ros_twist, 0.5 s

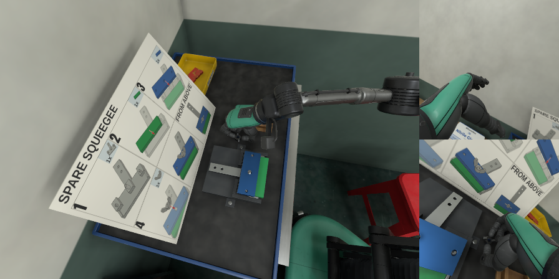R 557 -264 2, -1 0 -100, 100 -10 -1, 9, tips 17 28 107, 18 61 108, 6 43 73, -10 40 66, -22 39 60. L 509 271 339, 77 -52 -36, -63 -65 -42, 96, tips 15 12 123, 21 -106 124, 4 -106 125, -13 -107 122, -28 -104 102. Camera 516 60 591, 18 -45 -88, -97 -24 -8

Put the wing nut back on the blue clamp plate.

right_twist: {linear: {x: 0.000, y: 0.000, z: 0.000}, angular: {x: 0.00, y: 0.00, z: 0.00}}
right_gripper: {position: 0.003}
right_thumb: {thumb_x: 0.002, thumb_y: 0.007, thumb_z: -0.003}
right_index: {index_x: 0.002, index_y: -0.008, index_z: -0.003}
right_middle: {middle_x: 0.000, middle_y: 0.000, middle_z: 0.003}
right_ring: {ring_x: 0.000, ring_y: 0.000, ring_z: 0.000}
right_little: {little_x: 0.000, little_y: 0.001, little_z: -0.002}
left_twist: {linear: {x: 0.000, y: 0.000, z: 0.000}, angular: {x: 0.00, y: 0.00, z: 0.00}}
left_gripper: {position: 0.096}
left_thumb: {thumb_x: 0.000, thumb_y: 0.000, thumb_z: 0.000}
left_index: {index_x: 0.000, index_y: 0.000, index_z: 0.000}
left_middle: {middle_x: 0.000, middle_y: 0.000, middle_z: 0.000}
left_ring: {ring_x: 0.000, ring_y: 0.000, ring_z: 0.000}
left_little: {little_x: 0.000, little_y: 0.000, little_z: 0.000}
